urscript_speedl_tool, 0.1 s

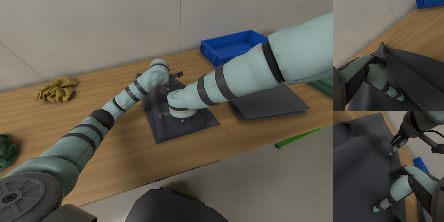R 35 415 303, 14 99 1, -1 0 100, 81, tips 12 -11 103, 17 88 105, 4 90 106. L -32 413 471, 19 98 7, 32 0 -95, 81, tips 13 11 103, 18 -88 105, 4 -90 105. Base. Head 18 38. Camera 432, -7 80 60, 100 8 0

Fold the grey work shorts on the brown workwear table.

speedl(in_tool([-0.071, 0.016, 0.003, 0.04, 0.18, 0.02]), a=5) # right
rq_move(0) # right
set_thumb([0.000, 0.000, 0.000]) # right
set_index([0.000, 0.000, 0.000]) # right
set_middle([0.000, 0.000, 0.000]) # right
speedl(in_tool([0.058, -0.002, 0.015, 0.01, -0.15, 0.00]), a=5) # left
rq_move(0) # left
set_thumb([0.000, 0.000, 0.000]) # left
set_index([0.000, 0.000, 0.000]) # left
set_middle([0.000, 0.000, 0.000]) # left
set_base([0.000, 0.000, 0.00])
set_head([0.00, 0.00])
